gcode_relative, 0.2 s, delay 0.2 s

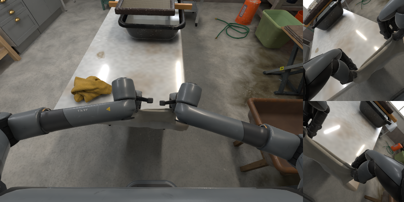R 470 -105 817, -20 0 -98, 98 3 -20, 0, tips 16 46 120, 25 59 124, 6 61 123, -13 56 121. L 472 69 833, -21 2 -98, -97 10 21, 0, tips 14 -38 122, 24 -50 125, 6 -52 124, -13 -48 121. Base. Head 0 55. Camera 123 0 1395, 57 0 -82, 0 -100 0

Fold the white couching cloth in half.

T1 G91 G1 X-5.2 Y0.2 Z-9.3
T2 G91 G1 X-5.5 Y0.9 Z-9.7
